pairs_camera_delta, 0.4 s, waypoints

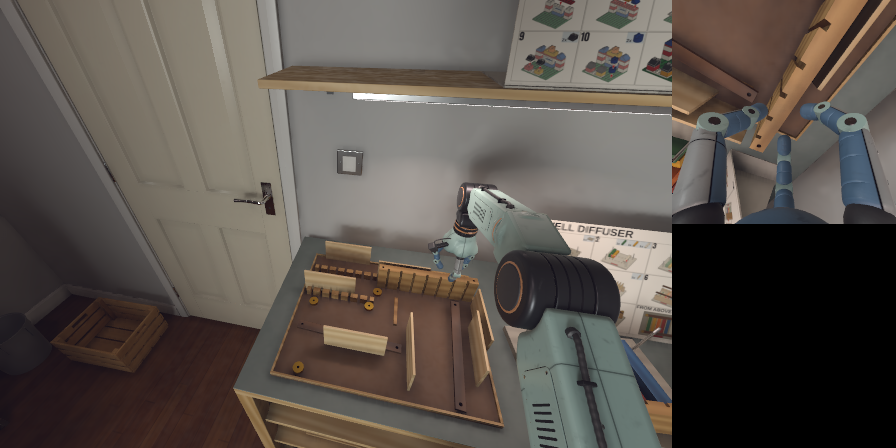R 343 138 809, 0 80 60, 22 -59 78, 43, tips 0 -30 147, 25 15 147, -25 15 147. Base. Camera 1573, 0 -80 -60

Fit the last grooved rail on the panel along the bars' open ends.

position x=-1 y=+24 z=+22 rotation rx=+0.1 ry=+0.0 rz=+0.0 grip=-1 thumb thumb_x=+0 thumb_y=+0 thumb_z=+0 index index_x=+0 index_y=+0 index_z=+0 middle middle_x=+0 middle_y=+0 middle_z=+0 | base forward=+0 left=+0 turn_left=+0.0
